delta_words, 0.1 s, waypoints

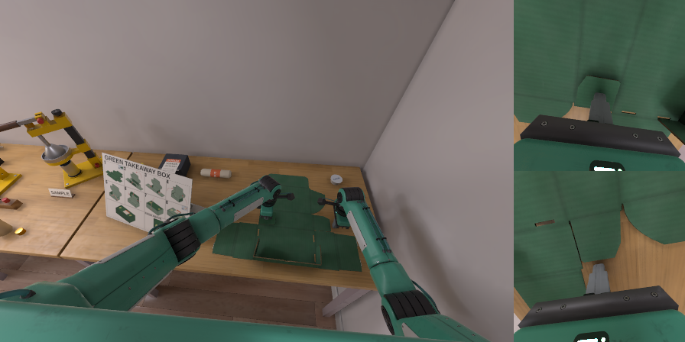R 340 840 445, 1 100 -1, 12 1 99, 0. L 43 831 483, -1 100 -1, -12 -1 -99, 0. Base. Camera 1732, 0 74 67, 100 0 0

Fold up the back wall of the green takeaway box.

R left 7 down 3 away 2 cw 1 L down 6 tipaway 0 open 1 B500500500
